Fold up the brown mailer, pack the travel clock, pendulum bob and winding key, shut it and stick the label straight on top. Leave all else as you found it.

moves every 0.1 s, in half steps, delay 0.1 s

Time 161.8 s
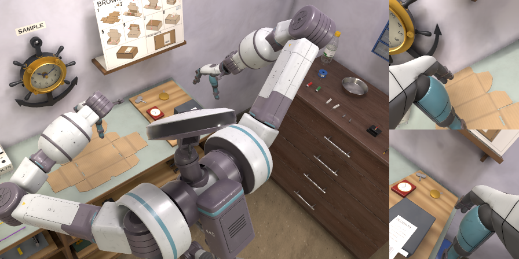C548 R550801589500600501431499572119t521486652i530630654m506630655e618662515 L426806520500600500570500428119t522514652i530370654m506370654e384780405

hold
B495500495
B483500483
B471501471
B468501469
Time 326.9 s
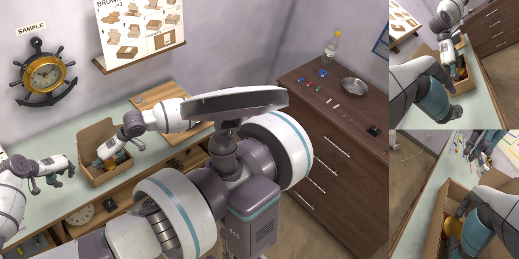C548 R446836493494599511410500456028t524524635i526589635m509556579e580771531 L411813453511598514439518423016t522467653i523417654m508445593e400746319

hold
R500500500t502517495i502484493
R500496500t501506499i501494498
R500492502t500500501i500501500
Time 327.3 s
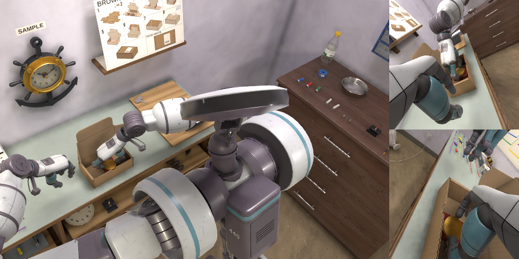C548 R446836493494599511410500456028t524524635i526589635m509556579e580771531 L411813453511598514439518423016t522467653i523417654m508445593e400746319

R500488502t499499502
R500488500i500502500
R500490500t497496505i499505505m500499504
R500494500t496493510i498505509m500499508
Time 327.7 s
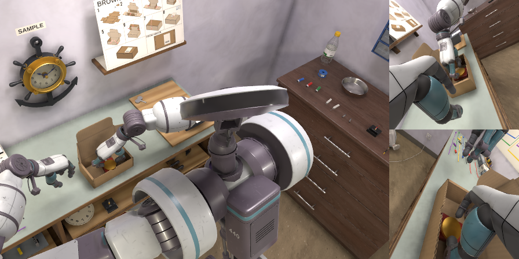C548 R446834493494599511410500456030t524523637i526590635m509556579e580770531 L411813453511598514439518423016t522467653i523417654m508445593e400746319

Rt497496508i497507510m500498509
Rt500498504m500500508
Rt501500499m500500506
R500496500t502502495i500498497m500501504
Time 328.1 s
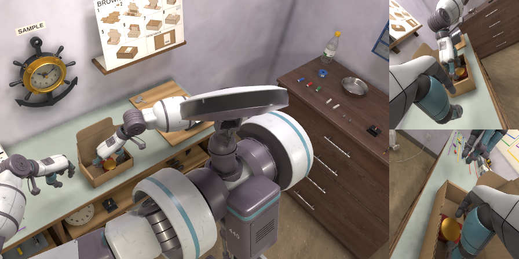C548 R446833493494599511410500456038t520517646i523598645m509554589e580770532 L411813453511598514439518423016t522467653i523417654m508445593e400746319

R502474500t503506488i502494491
R504448500500502500500t502509489i502492490
R516422507500504500500t501510493i502491494
R535412516498508500500t500510498i501491498e534456524
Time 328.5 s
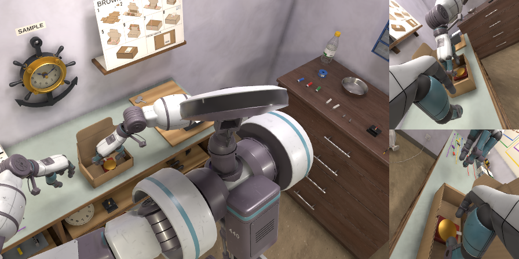C548 R446828493494599512410500457029t524524636i524592638m509555593e580768533 L411813453511598514439518423016t522467653i523417654m508445593e400746319

R561430542498516502500i501494499
R584464566496526502500i501494500
R595484578496530502500t501501500i501495500
R595484582496532504500
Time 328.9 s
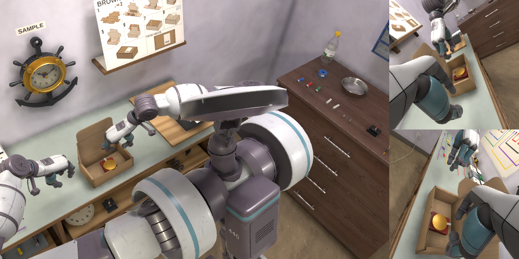C548 R458814501494599511405498468015t524533634i526583635m509555593e595760536 L411813453511598514439518423016t522467653i523417654m508445593e400746319

R581486583494538504500t500501500e609474493
R567492583494546504500t500503500e591480490
R541494577494552506500t500500499i500498499e563494486
R523502570494554506500t500503498i500495498m500500497e537510486
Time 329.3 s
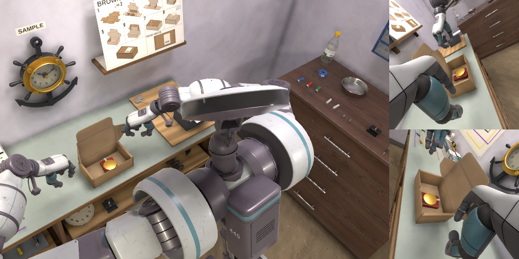C548 R476811518494599509400494496012t524535634i526580635m509555593e618756535 L411812453511598514439518423016t522467653i523417654m508445593e400746319

R508502567496556506500t500501500i500501500m500500501
R502506562496556506500t500502500i500499500m500499500
R496504560496556506500i500503501m500500502
R494504558496556506500
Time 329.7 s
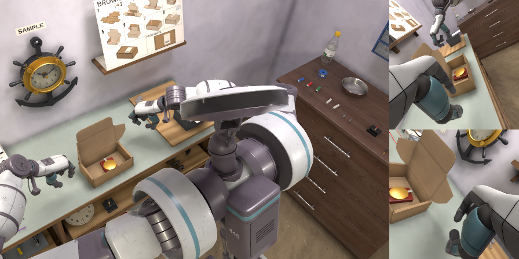C548 R480811532492600506407490536009t524536633i526578635m509554593e623759532 L411813453511598514439518423016t522467653i523417654m508445593e400746319

R494506556496556506500
R494506558496556506500e470528494
R494506558496556506500e464526496
R494506558496556504500e460528493
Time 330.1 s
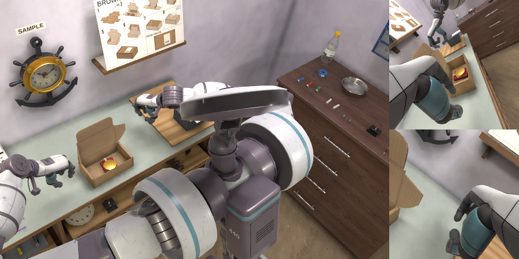C548 R479812545490599505429489570009t524537633i526580635m509554593e619765530 L411813453511598514439518423016t522467653i523417654m508445593e400746319

R494506558494556504500e454530493
R494506558496558506500e450528495
R494508556496558506500
R492506556496556504500
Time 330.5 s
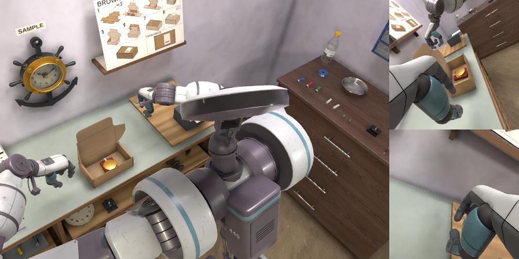C548 R479813557487599504464491593009t524537633i526580635m509554593e611771529 L411813453511598514439518423016t522467653i523417654m508445593e400746319

R494506558496556504500
R494506560496556504500
R494510566494556506500e434514496
R491516574494554504500
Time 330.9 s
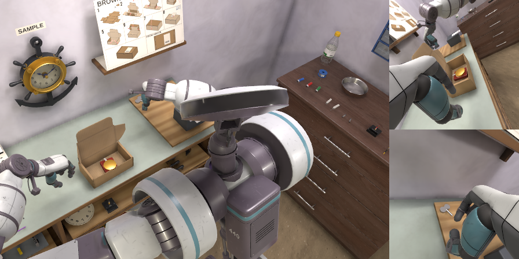C548 R478814570485599505505495600009t524537633i526580635m509555593e600776527 L411813453511598514439518423016t522467653i523417654m508445593e400746319

R492530586496544502500
R490542590498530502500
R493540580500516502500
R494530558
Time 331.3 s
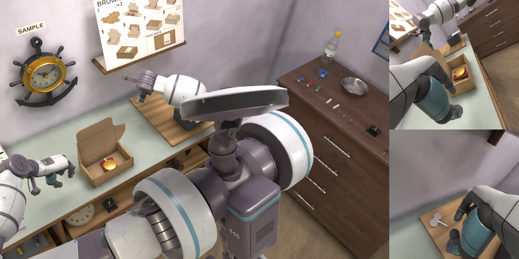C548 R477820588483598506536501593009t524537633i526580635m509555593e587778527 L411813453511598514439518423016t522467653i523417654m508445593e400746319

R496518528e490494503
hold
hold
hold
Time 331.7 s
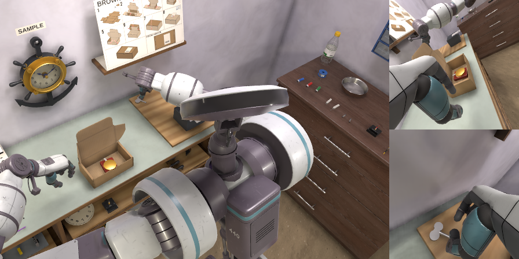C548 R477824595483598506538501592009t524537633i526580635m509555593e584777527 L411813453511598514439518423016t522467653i523417654m508445593e400746319

R496520502502500498500
R492540503
R490554501
R490554503
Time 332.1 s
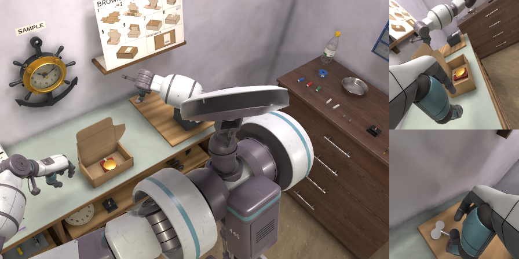C548 R476828596484598507538499592009t524537633i526580635m509555593e583779526 L411813453511598514439518423016t522467653i523417654m508445593e400746319

R494550504
R494540502
R496520500
hold
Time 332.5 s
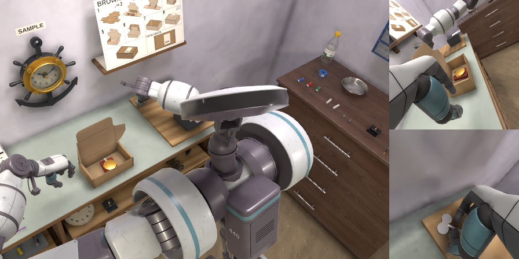C548 R474838596484598507538499592009t524537633i526580635m509555593e580782524 L411813453511598514439518423016t522467653i523417654m508445593e400746319

hold
hold
R500502500
hold
R500504500
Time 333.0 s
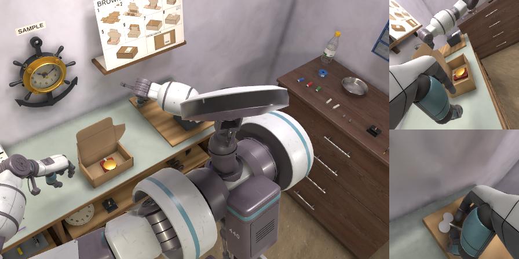C548 R474839596484598507538499592009t524537633i526580635m509555593e580782523 L411813453511598514439518423016t522467653i523417654m508445593e400746319

R500504500
R500506500
Rt500499501
hold
hold
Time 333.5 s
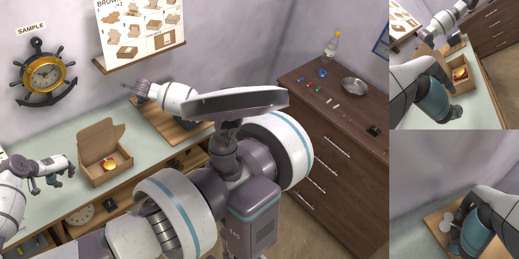C548 R474839596484598507538499592009t524537633i526580635m509555593e580782523 L411813453511598514439518423016t522467653i523417654m508445593e400746319

R500502500t500503501i500497500
Rt500504501i500495500
R500504502
Rt500503500i500495500
R502504502i501495500
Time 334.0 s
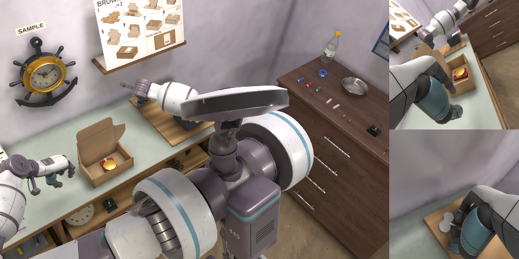C548 R474839596484598507538499592004t524540633i527575635m509555593e580782523 L411813453511598514439518423016t522467653i523417654m508445593e400746319

Rt500502500i501495500
Rt500503500i501495500
Rt500503500i500495500
Rt500504500i500495500
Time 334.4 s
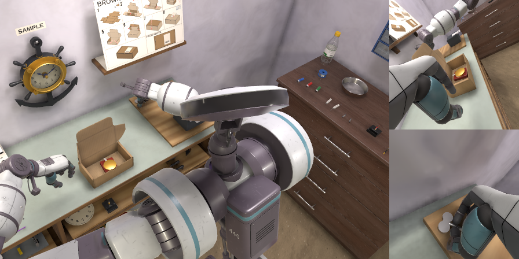C548 R474839596484598507538499592000t524542633i528569635m509555593e580783523 L411813453511598514439518423016t522467653i523417654m508445593e400746319

Rt500504500
Rt500499500i500499500
Rt500502499i500498498m500500499
Ri501497498m500500496
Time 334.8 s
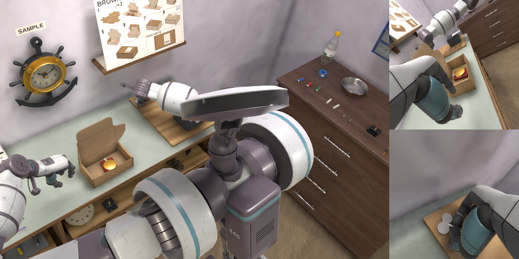C548 R474839596484598507538499592000t524544633i528567636m509555593e580782523 L411813453511598514439518423016t522467653i523417654m508445593e400746319

Rt500504499i501497498
Rm500500496
Ri500497499m500500496
hold
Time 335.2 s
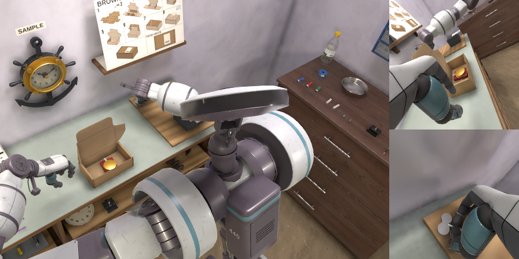C548 R474839596484598507538499592000t524544633i528566635m509555588e580783523 L411813453511598514439518423016t522467653i523417654m508445593e400746319

hold
Rm500500498
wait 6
R500496502
R500486502
R502474500
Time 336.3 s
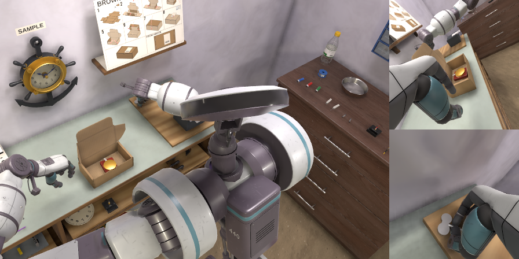C548 R474839596484598507538499592000t524544633i528566635m509555585e580782523 L411813453511598514439518423016t522467653i523417654m508445593e400746319

R502464498t501505498i501495497m500500499
R507444492
R513424481t501506498i501494497m500500497e521480515
R521426449m500500497e537486512
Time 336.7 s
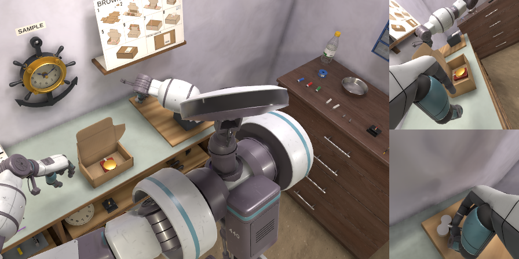C548 R475831596484598507538499592000t524544633i528566636m509555584e581781525 L411813453511598514439518423016t522467653i523417654m508445593e400746319

R528440416500498500500t501507497i501493496m500500497e546498503
R527460396500484496500m500501497e556504498
R521466397502468494500e564498500
R514480409502454494500e566492504
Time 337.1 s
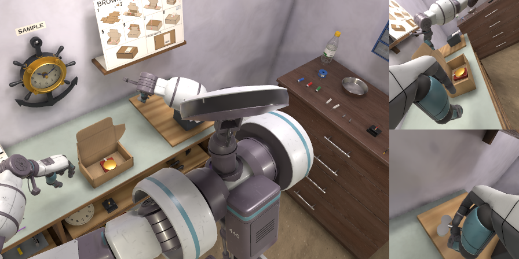C548 R480818581484598508534498594000t524545633i528566636m509555580e591779526 L411813453511598514439518423016t522467653i523417654m508445593e400746319

R507488424502448494500e564486506
R504492436505444492500e560480506
R500494442504444494500e556476506
R500498446504444494500e552476505
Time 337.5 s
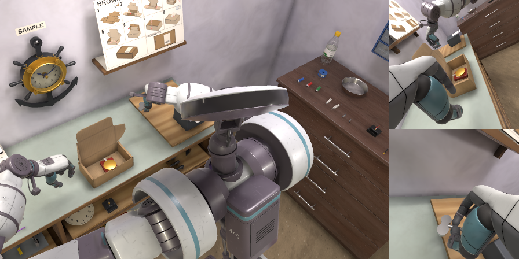C548 R481814564486599507499493600000t524545633i528566636m509556579e604777527 L411813453511598514439518423016t522467653i523417654m508445593e400746319

R499498448504444494500e550474507
R499496448504444494500
R499494450504444494500
R499496448504444494500
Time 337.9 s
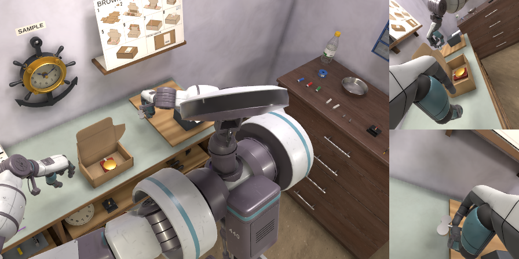C548 R481813553489599507459489591000t524545633i528566636m509556579e614772528 L411813453511598514439518423016t522467653i523417654m508445593e400746319

R499496448504444496500
R497496448504444496500e531466510
R497496448504444494500e525464512
R499496450504444494500e519466511
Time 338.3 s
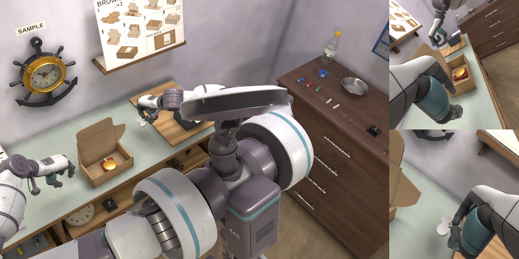C548 R481812542491599507427488567000t524545633i528566636m509556579e621766529 L411813453511598514439518423016t522467653i523417654m508445593e400746319

R497496448504444494500e513468511
R498498446504444494500
R494494445504444494500
R488498445504444494500
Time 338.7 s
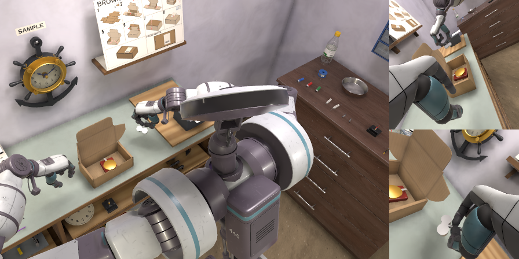C548 R480811531493599509406490532000t524545633i528566636m509556579e624759532 L411813453511598514439518423016t522467653i523417654m508445593e400746319

R480500443502444494500
R462506435502446494500
R444510430504448494500
R422518429504454494500e399510515
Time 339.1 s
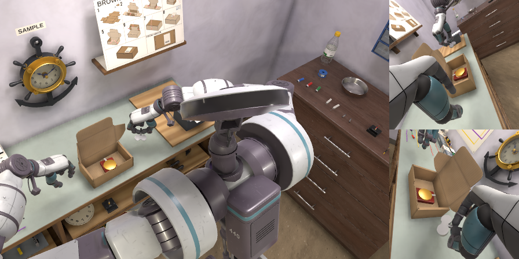C548 R476811519493599510400494492000t524545633i528566636m509556579e618756535 L411813453511598514439518423016t522467653i523417654m508445593e400746319

R408520432502462496500e383516510
R402522433502468496500e380520502
R408522436502472496500e386520495
R427514449502478498500e408512490
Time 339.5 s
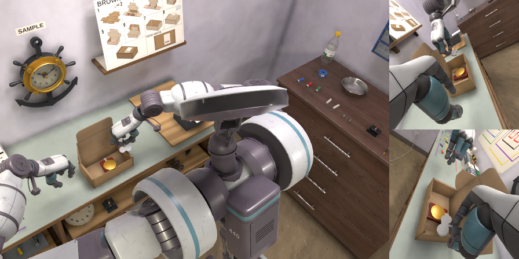C548 R458816504494599511407498463000t524545633i528566636m509556579e594760537 L411813453511598513439517423016t522467653i523417654m508445593e400746319

R450510465502484500500e436508492
R475506482
R492504493500498500500t501506498i501494497m500500499
Rt501504499i501496498
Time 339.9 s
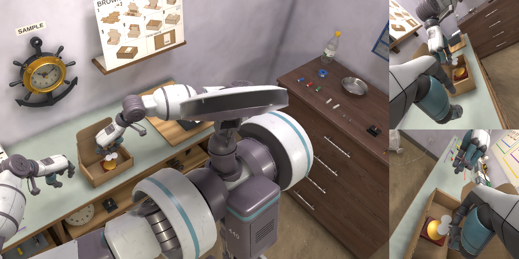C548 R446819496494599512412500452000t524545633i528566636m509556579e579762535 L411813453511598513439518423016t522467653i523417654m508445593e400746319

Rt501503499m500500501
R500504500
R496522498500500502500m500499502
R492542495m500499502
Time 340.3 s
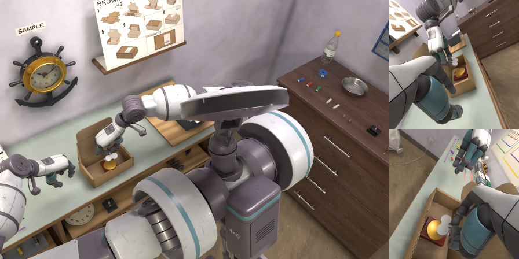C548 R445819496494599512412500452000t524545633i528566636m509556579e579762535 L411813453511598514439518423016t522467653i523417654m508445593e400746319

R494556498
R496554500
R502546500
R502530500
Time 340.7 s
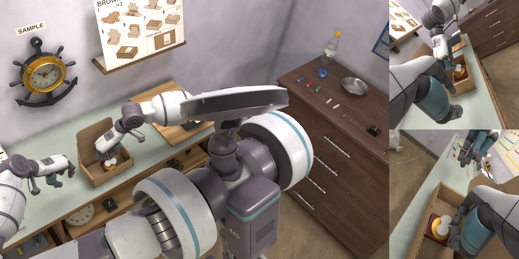C548 R444829496493599512412500452000t525545633i528566636m509555581e579767533 L411813453511598514439518423016t522467653i523417654m508445593e400746319

R500514500
hold
R500502500
hold
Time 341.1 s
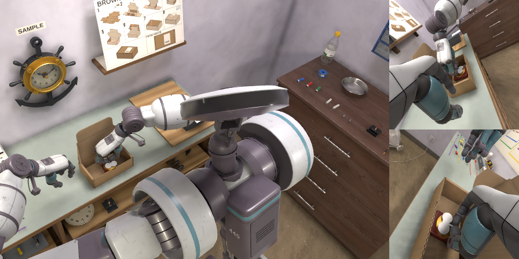C548 R444833496493599512412500452000t525545633i528566636m509555581e579769532 L411813453511598514439518423016t522467653i523417654m508445593e400746319

Rt500502499i500497499
Rt500501500i500499500
Rt500499500i500501500
R500498500
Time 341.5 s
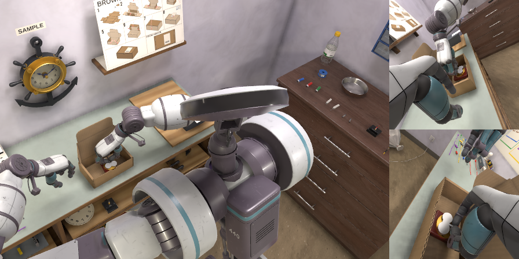C548 R444833496493599512412500452000t525544634i528566636m509555581e579769532 L411813453511598514439518423016t522467653i523417654m508445593e400746319

R500496500t500499500i500501500
Rt500498500i500502500
R500498500t500496500i499507500m500499505
Rt500493500i499510499m500500507
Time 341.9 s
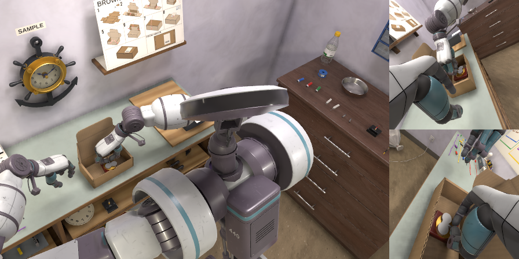C548 R444833496493599512412500452000t525543634i528567636m509555581e579769532 L411813453511598514439518423016t522467653i523417654m508445593e400746319

Rt500493500i499510499m500500508
Rt500496500m500500506
Rt499499500i499502500m500500504
R502496500t500502500m500500503 Lt500499500
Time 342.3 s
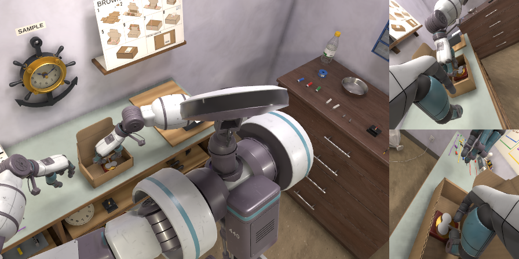C548 R444833496493599512412500452010t524536634i527578635m509554590e579769532 L411813453511598514439518423016t522467653i523417654m508445593e400746319

R502472500 Lt500495500i500503500
R506444500e503470514
R522420507e519456523 Lt500496500i501503500
R543412517 Lt500496500i501504500
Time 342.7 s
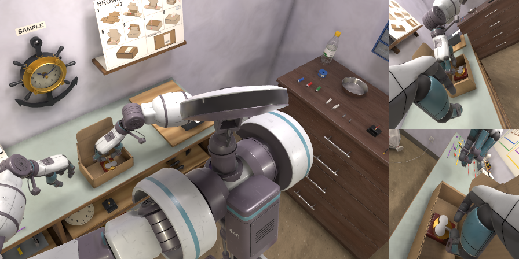C548 R445827496493599512412500452008t524538634i526579635m509554593e579766533 L411813453511598514439518423011t522464653i523419655m508445593e400746319

R574434535
R595454554498498500500 Lt500496500i500503500
R604472571492494501500 Lt500496500i500503500
R599472583484490507500 Li500503500
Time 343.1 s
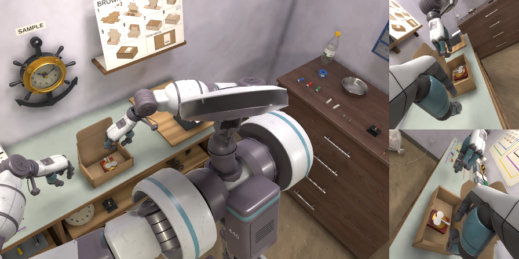C548 R459812502492599512412499452008t524538634i526579635m509554593e594757538 L411813453511598514439518423006t522460653i524422655m508445593e400746319

R584474592473484510500e609496485 Lt499496500i500504500
R570474597469478514500e582512479 Lt499496500i500504500
R553482584471480514500 Li500504500
R538486565477484511500 Lt500496500i500504500
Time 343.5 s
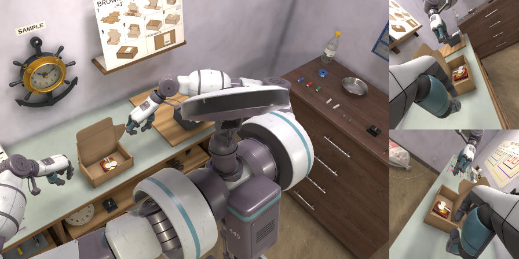C548 R477806519484599495419484443008t524538634i526579635m509554593e617755536 L411813453511598514439518423000t521455653i524427655m508445593e400746319

R520494535488490505500 Lt500496500i500504500
R505498514 Lt500496500i500504500
R500500502 Lt500496500i500504500
Lt500500499
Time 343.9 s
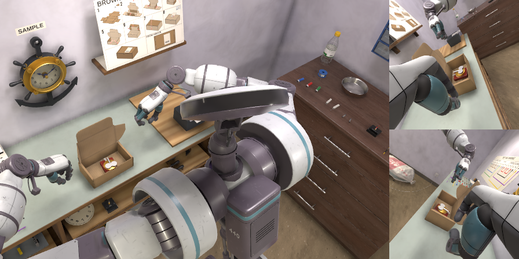C548 R482804528479596484425474439008t524538634i526579635m509554593e620756534 L411813453511598514439518423000t521451653i524431655m508445593e400746319

Lt501496499i501505499m500500498
Lt501493498i501507498m501501496
Lt500495499i500504499
L502496498t500496499i500503499m500500496
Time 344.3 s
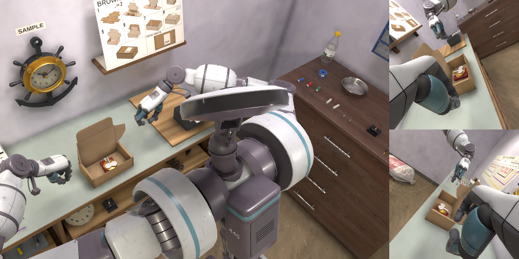C548 R482804528480597484425474439008t524538634i526579635m509554593e620756534 L411813453511598514439518423000t522450653i525434655m508445591e400746319

L504496496m500500496
hold
Li501503499m500500498
hold
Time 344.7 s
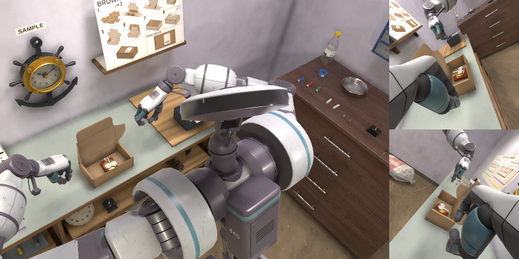C548 R482804528480597484425474439008t524538634i526579635m509554593e620756534 L412812453511598514439518423000t521450653i525433655m509446587e400746318

hold
Rt500498502i500502503
Rt500489511i497514513 Lt500497499i500503499
Rt500471519i495532519
Rt499460517i496543513
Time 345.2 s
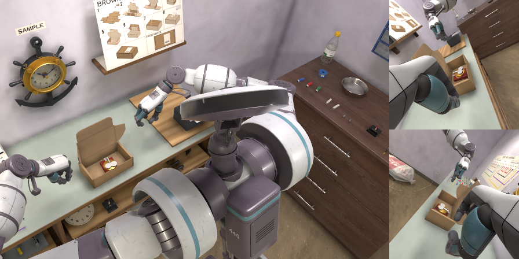C548 R482804528480597484425474439019t524531641i524588645m509554593e620756534 L412812453511598514439518423000t521450653i525433655m509446586e400746318

Rt500465508i499535503
Rt498477500
Rt498488498
Li501502499
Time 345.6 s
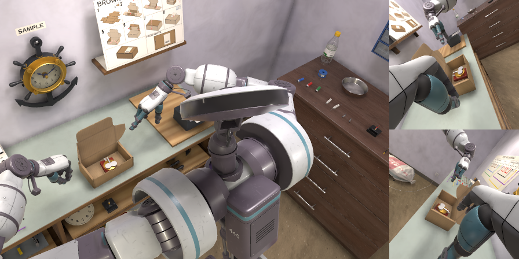C548 R482804528480597484425474439081t523490653i522629653m509554593e620756534 L412812453511598514439518423000t521450653i525433655m509446586e400746318

Rt499501500
R498504502496500502500t499507501i500496501 L513502511498504502500
R494510504494500506500t500510501i500493502 L534506530498506506500
R491520507491498509500t500511500i500491501 L559512554495510510500t500498499
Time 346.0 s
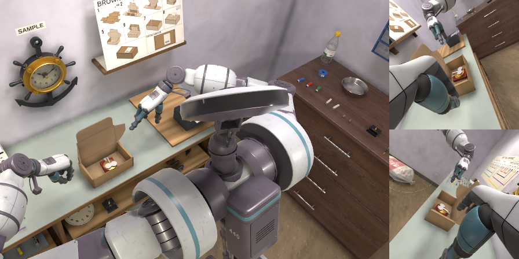C548 R482804528479596483425472440078t522492653i522627654m509554593e620756534 L413812454511599513437517424000t521449653i525432655m509446586e400746319

R489526511489496513500t500511500i500490501 L578514571495514512500
R483530515487496515500t499511500i499490500 L587520582493516512500e490544598
R477530517487496517500t499511500i499490500 L587528582493516512500e493544606
R469528520487494515500t500511500i500490500 L574544571493514508500e502546598
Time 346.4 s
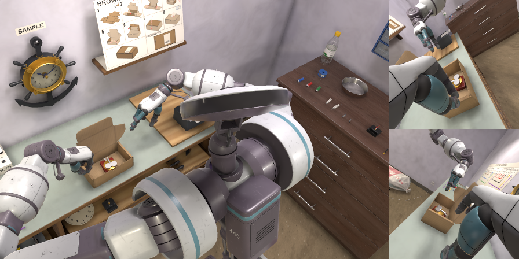C548 R479809530470592474430460441058t521506653i521614655m509554593e618763532 L430816469504600508429508430000t521449653i525432655m509446586e398755335

R463526522489490511500t500511500i500489500 L554564556494510500500
R458516525493490508500t500510500i500489500 L532572538494506496500
R460512523498492504500t500509500i500489500e440508504 L515574517
R465508520500492500500t500508500i500489500e445500506 L504560504
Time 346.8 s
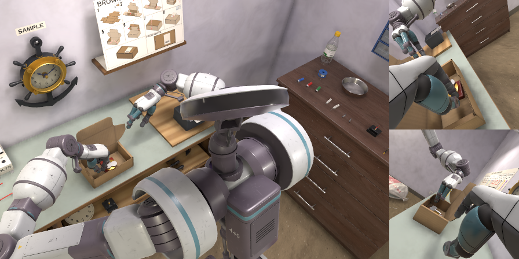C548 R471814535465587465438451440038t521519653i521600655m509554593e607771530 L440830479504600503424504435000t521449653i525432655m509446586e400765353

R471504516500494500500t500508500i501489500e452500505 L502546498
R479506513498496500500t500509500i501489500e462502502 L500536498
R483504513500496502500t500499500i500498500 L500532500
R487504511t501503499i501495499m500500498 L500530500
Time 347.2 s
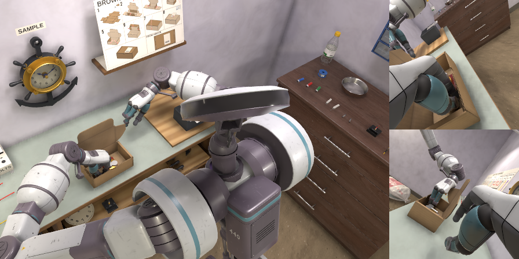C548 R465815538466586463441449437022t521529653i522587655m509554593e597771531 L440838479502600504425504434000t521450653i525433655m509446586e402769354

R492506505t501500500i500498500m499500500 L500528500t500496499i500504499
Rt500504500i500496500 Lt501495499i501505499m500500498
Rt500503500m500500501 Lm500500497
Rt500501500i500499500 Lt501494499m500500497
